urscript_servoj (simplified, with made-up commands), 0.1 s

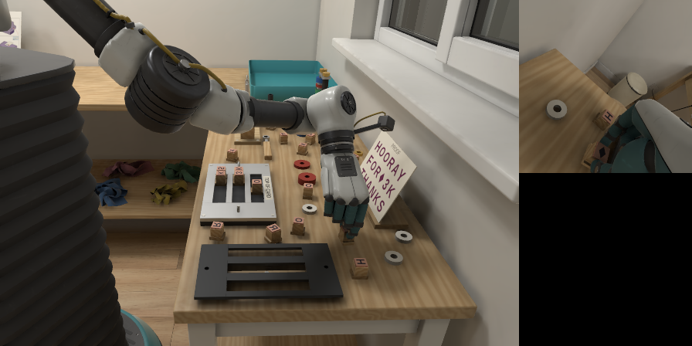R joints 0 50 66 22 -97 127, 222 -683 51, 0 0 -100, -81 -59 0, 7, tips 15 32 124, 15 64 125, 6 44 66, -9 40 59, -21 40 54. Torso joints 417. Base. Camera -384 -811 473, 79 41 -46, 47 -88 2
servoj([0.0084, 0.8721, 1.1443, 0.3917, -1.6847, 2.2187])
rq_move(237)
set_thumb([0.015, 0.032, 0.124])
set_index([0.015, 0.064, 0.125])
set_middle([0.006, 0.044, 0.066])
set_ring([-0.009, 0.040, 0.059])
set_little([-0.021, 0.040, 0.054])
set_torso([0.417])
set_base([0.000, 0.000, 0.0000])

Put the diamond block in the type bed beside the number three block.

servoj([-0.1807, 0.9770, 1.4373, 0.5107, -1.7209, 2.2760])
rq_move(255)
set_thumb([0.016, 0.047, 0.120])
set_index([0.017, 0.050, 0.121])
set_middle([0.006, 0.044, 0.064])
set_ring([-0.010, 0.041, 0.057])
set_little([-0.021, 0.041, 0.052])
